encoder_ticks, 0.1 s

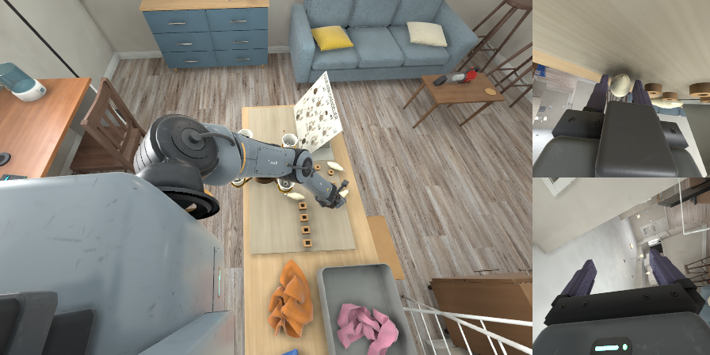R joints -20 138 -18 126 57 -50 26, 579 -396 1560, 98 -5 18, 18 24 -95, 94. L joints 47 21 -122 32 -8 -24 -35, 578 402 834, 57 31 -76, -48 88 0, 45. Torso joints 689. Base. Head 85 63. Camera 165 62 1802, 4 44 -89, 100 -9 0
1821,3621,1847,3484,2699,1480,2344,94,2588,2292,656,2416,1963,1772,1650,45,689,0,0,2048,3015,2770

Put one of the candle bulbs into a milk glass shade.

1821,3621,1847,3484,2699,1480,2344,94,2588,2292,656,2416,1963,1772,1650,41,689,0,0,2048,3014,2770
